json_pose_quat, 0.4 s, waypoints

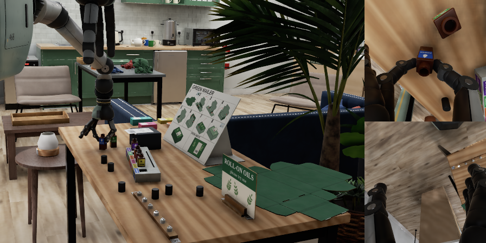R 366 -302 499, 0 0 -100, 0 100 0, 126, tips 0 -75 145, 23 74 147, 0 74 147, -23 74 147. L 255 710 55, -3 2 -100, 96 -28 -3, 20, tips 0 19 145, 23 -90 139, 0 -19 147, -23 -90 138. Base. Camera 487 -1164 566, 5 97 -22, 100 -5 3
{"right": {"position": [0.366, -0.302, 0.499], "rotation": [0.001, 0.000, -1.000, 0.001], "gripper": 0.126, "thumb": [0.000, -0.075, 0.145], "index": [0.023, 0.074, 0.147], "middle": [0.000, 0.074, 0.147], "ring": [-0.023, 0.074, 0.147]}, "left": {"position": [0.255, 0.710, 0.055], "rotation": [0.017, -0.800, -0.599, 0.005], "gripper": 0.020, "thumb": [0.000, 0.019, 0.145], "index": [0.023, -0.090, 0.139], "middle": [0.000, -0.019, 0.147], "ring": [-0.023, -0.090, 0.138]}, "base": [0.000, 0.000, 0.000]}

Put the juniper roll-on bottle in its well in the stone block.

{"right": {"position": [0.365, -0.302, 0.499], "rotation": [0.001, 0.000, -1.000, 0.000]}, "left": {"position": [0.287, 0.651, 0.094], "rotation": [0.021, -0.776, -0.631, 0.001], "gripper": 0.005, "thumb": [0.000, 0.007, 0.140], "index": [0.023, -0.084, 0.143], "middle": [0.000, 0.002, 0.139], "ring": [-0.023, -0.080, 0.144]}}
